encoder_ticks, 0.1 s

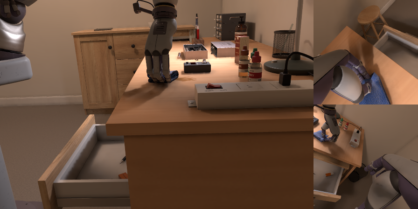R joints -44 37 108 -58 20 55, 477 137 960, 0 0 -100, 80 60 0, 106, tips 16 -12 136, 28 115 137, 5 116 138, -18 116 134. L joints 28 45 70 3 52 -79, 500 517 772, -20 21 -96, -65 70 29, 3, tips 18 -47 132, 24 -66 136, 5 -67 135, -13 -68 134. Camera 1140 126 942, -82 48 -32, 52 85 -5
1545,2472,3276,1388,2272,2670,106,16,-12,136,28,115,137,5,116,138,-18,116,134,2371,2556,2842,2077,2635,1151,3,18,-47,132,24,-66,136,5,-67,135,-13,-68,134

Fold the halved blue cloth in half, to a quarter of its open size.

1545,2472,3276,1388,2272,2670,106,16,-12,136,28,115,137,5,116,138,-18,116,134,2397,2553,2827,2144,2652,1087,0,20,-65,124,23,-50,131,5,-60,133,-13,-65,134
